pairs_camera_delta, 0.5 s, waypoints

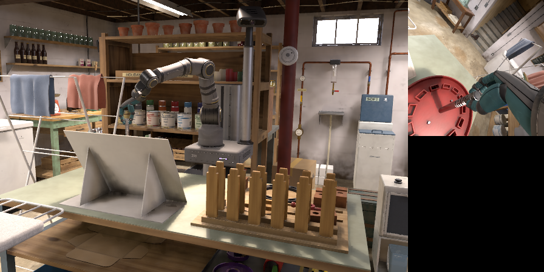R -337 -62 1533, 0 99 16, -94 -5 33, 10, tips 12 27 104, 20 51 105, 5 49 105. Base. Camera 461, 1 -99 -17

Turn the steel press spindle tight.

position x=+0 y=+0 z=-2 rotation rx=+0.2 ry=+56.1 rz=+10.1 grip=-1 thumb thumb_x=+0 thumb_y=-1 thumb_z=+0 index index_x=+0 index_y=+0 index_z=+0 middle middle_x=+0 middle_y=+1 middle_z=+0 | base forward=+0 left=+0 turn_left=+0.0
